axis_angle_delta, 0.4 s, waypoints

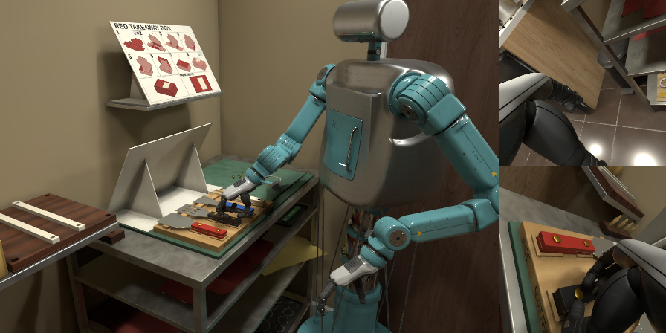R 480 3 909, 10 -1 -100, 99 -8 10, 12, tips 18 27 106, 18 65 108, 7 44 74. L 270 330 804, 0 0 -100, -100 0 0, 96, tips 15 12 123, 21 -106 124, 4 -106 125. Base. Camera 699 999 1432, -25 -91 -32, -96 26 0

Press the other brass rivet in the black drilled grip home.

right position: 0.0 0.0 1.3; rotation: 0.13 0.99 0.00 5.1; gripper: 1.1; thumb: 0.0 0.2 0.0; index: 0.0 -0.1 0.0; middle: 0.0 0.0 0.0
base: 0.0 0.0 0.0
